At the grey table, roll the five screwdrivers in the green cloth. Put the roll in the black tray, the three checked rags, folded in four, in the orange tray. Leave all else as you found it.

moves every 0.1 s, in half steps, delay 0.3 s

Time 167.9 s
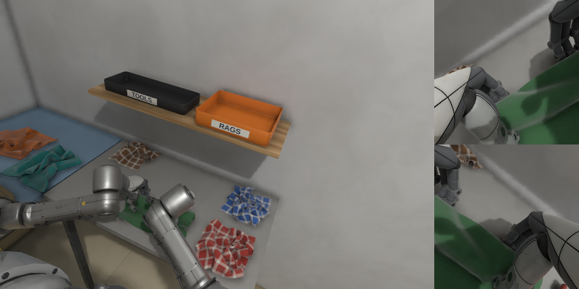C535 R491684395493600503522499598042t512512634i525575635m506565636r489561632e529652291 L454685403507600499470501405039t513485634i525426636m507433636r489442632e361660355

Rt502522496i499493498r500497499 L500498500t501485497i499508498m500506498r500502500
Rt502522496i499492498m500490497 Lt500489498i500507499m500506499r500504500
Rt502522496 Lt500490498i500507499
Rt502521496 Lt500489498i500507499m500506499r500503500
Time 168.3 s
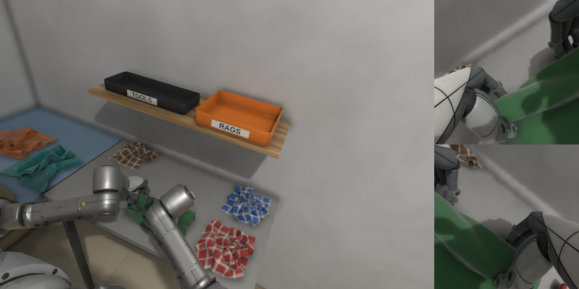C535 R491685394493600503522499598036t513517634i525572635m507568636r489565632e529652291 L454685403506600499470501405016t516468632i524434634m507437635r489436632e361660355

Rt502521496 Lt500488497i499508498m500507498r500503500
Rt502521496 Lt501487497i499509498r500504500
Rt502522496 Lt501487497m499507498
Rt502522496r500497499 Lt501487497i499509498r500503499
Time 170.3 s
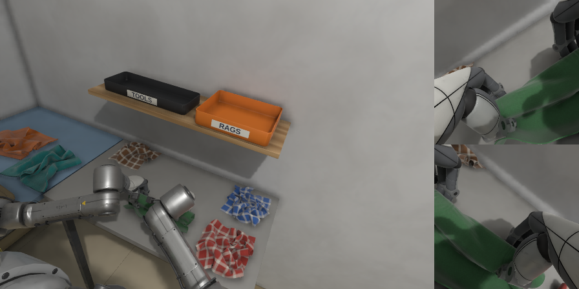C535 R491685394493600503522499598009t516532633i524561634m506554635r488560631e529652291 L454685404507600499470501405009t516465633i525436636m506444635r489447632e361660355

Rt501517496 Lt501486496
Rt501517495i499492497r500499500 Lt501486496
Rt502518495i499491497m499493497 Lt501486496
Rt502518495 Lt501485496i499512496
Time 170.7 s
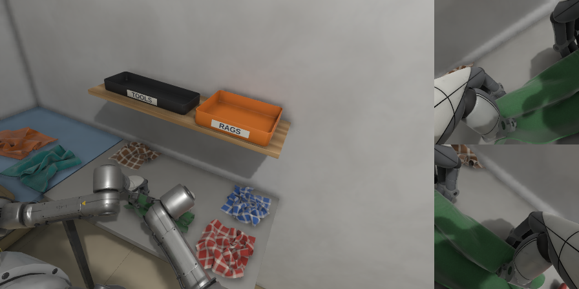C535 R491685394493600503522499598009t516532634i524560635m507553635r488559631e529652291 L454685404507600499470501405009t516465633i524436636m506444635r489447632e361660355

Rt502518495r500499500 Lt501485496
Rt502518495 Lt501485496
Rt502519495 Lt501485496
Rt502519495r500499500 Lt501485496
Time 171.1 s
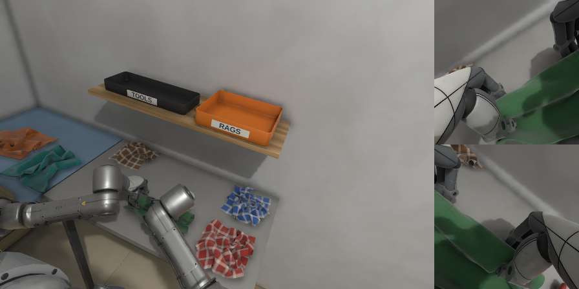C535 R491685394493600503522499598008t516532634i524560635m507552635r488558631e529652291 L454685404507600499470501405008t516465633i525437636m506445635r489447632e361660355

Rt502519495 Lt501486496
Rt502519495i499491497 Lt501486496m500506498
Rt502519495r500499500 Lt501486496
Rt502519495 Lt501486496
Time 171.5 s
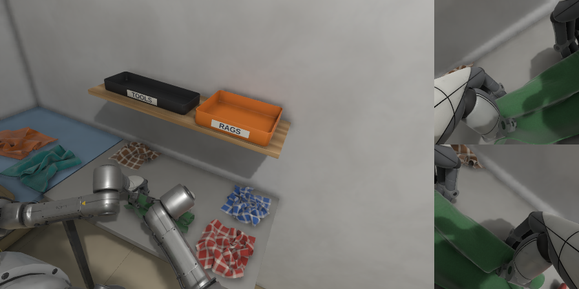C535 R491685394493600503522499598007t516532634i525560635m507552635r488557631e529652291 L454685404507600499470501405008t516465633i525437636m506445635r489447632e361660355

Rt502519495 Lt501485496
Rt502519494r500499500 Lt501485496
Rt502519494 Lt501485496
Rt502519494 Lt501484496i498512496r500501500
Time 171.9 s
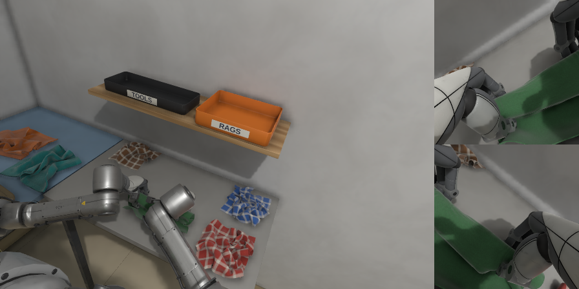C535 R491685394493600503522499598007t516532634i525559635m507552635r488556631e529652291 L454685404507600499470501405008t516465633i525437636m507445636r489447632e361660355

Rt502519494r500499499 Lt501484495
Rt502518495 Lt501484495
Rt502518495 Lt501484495
R498498500t502518495 L500498498t501484495
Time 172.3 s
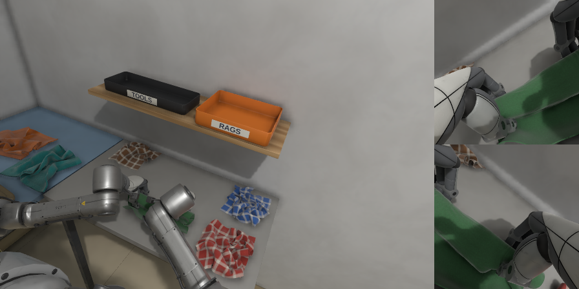C535 R491685394493600502522499598007t516533634i525560635m507552635r488555631e529652291 L454685404507600499470501405009t516466633i525437635m507445636r489448632e361660355

R498494500t502518495 L500494498500502500500t501484496
R498486500502502500500t502518495 L502486500502502500500t501484496
R498478500504504498500t502518495e504496504 L502480502504502498500t501484495
R498474500506504499500t502518495i498490496 L502476500504504498500t501484495
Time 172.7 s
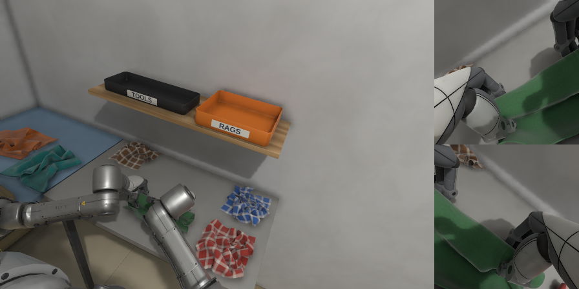C535 R491684394493600502522499598006t516533634i525560635m507552635r488554630e529652291 L454684403507600499469501405008t516466633i525437636m507446636r489448632e361660355

R498472500506502499500t502518495 L500474500504504498500t501483495
R498472500506502499500t502517495 L502472504506504499500t501484495
R500470504506504499500t502517495 L505470510508504499500t501484495
R501468510508504499500t502517495 L507470517508506497500t501484495
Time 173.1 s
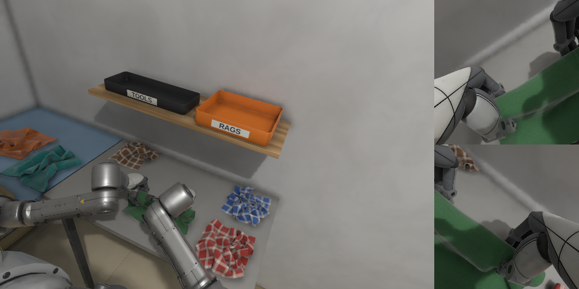C535 R492680394494600506524496597005t516535634i525560635m507552635r489554630e529652291 L454680404507600501468504405008t516466633i525437636m507446636r489448632e361659357

R503466516510506497500t502517495 L508468523508506497500t501484495
R502466520510506495500t502517495 L510468527510506497500t501484496
R502466522510506495500t502517495 L510468527510508497500t501484496e499482530
R502466520510506497500t502517495 L510468527510508497500t501484495e497480530
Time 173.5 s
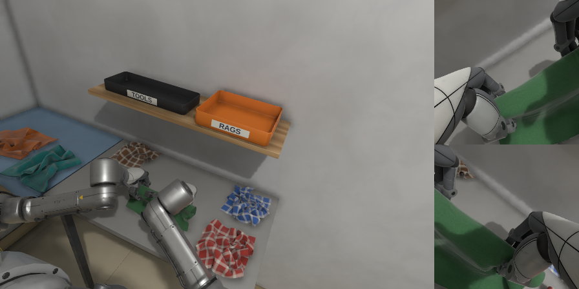C535 R492675396496599511527491596005t516535634i525560635m507552635r488554630e529652292 L455675408509599507465510407008t516466633i525437635m507446635r489448632e361657359

R502466520512506497500t502517495 L510468527510508497500t501483495
R502464520512508497500t501516495 L510466529510508495500t501483495m499505497
R504466518510508497500t501516495i498491497 L510466529510506495500t501483495
R505470516510506497500t501516495 L508468525508506497500t501483495
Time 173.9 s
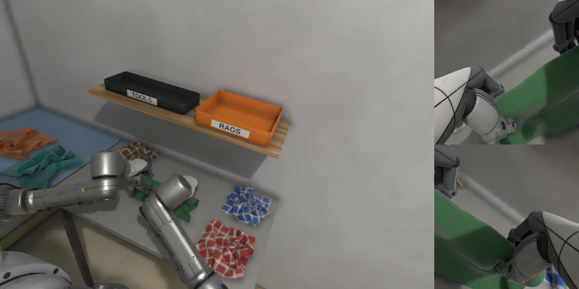C535 R494668401499598518531483593003t516536634i525559635m507553636r488555630e528651295 L458669414512598513460517410008t516466633i525438635m507446635r489448632e361654364

R503478512508504497500t501516495 L506474521508506499500t501483495
R501484508506504497500t501516495 L503484512t501486496i498510497m500504498
R500490504t501516495 L500492504t501491498i499507498m500503499
Rt501516495 L500496500500500498500t501489498i499509498
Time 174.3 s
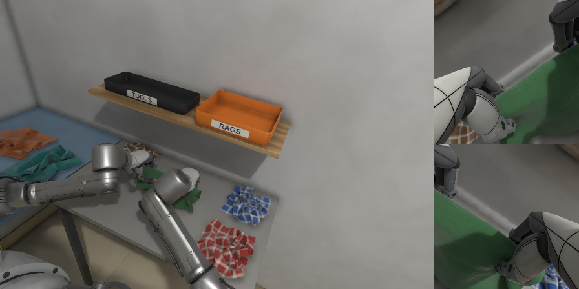C535 R495663406503597525535476590003t516536634i524558635m507553636r488555630e527651298 L460662420515597519456524413008t516466633i525438635m506447635r489448632e361651368

Rt501516495 Lt501487497i499510497
Rt501516495i499491497 Lt501484496i498511497m500504498
Rt501516495 Lt502482495i498512496m500505498
Rt501516495 L498498496t502481495
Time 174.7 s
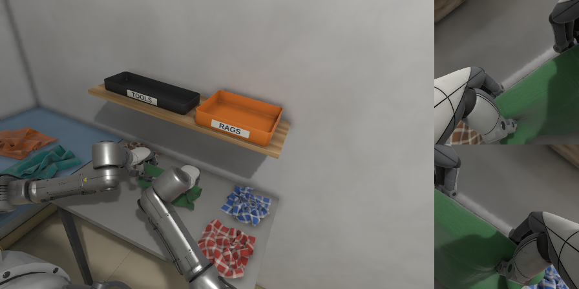C535 R495662406503597526536475590003t516536634i524558635m507553636r488555630e526651299 L460662421516597520457525413009t516467634i526438636m506447635r489448632e360651368

Rt501517495 Lt502482495i498513496
Rt501517495 Lt502482495m499506497
Rt502517495 Lt502482495i497514495
Rt502518494 Lt502482495m499507497
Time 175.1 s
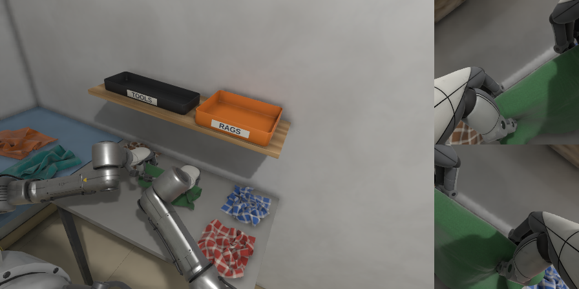C535 R495662406503597525536475590004t516535634i525558635m507552636r488555630e526651298 L460662421516597520457525413008t516466634i526437636m507447636r489448632e360651368

Rt502518494 Lt502482495
Rt502518494 Lt502481494
Rt502518494 Lt502482494
Rt502518494 Lt502482494i498514495
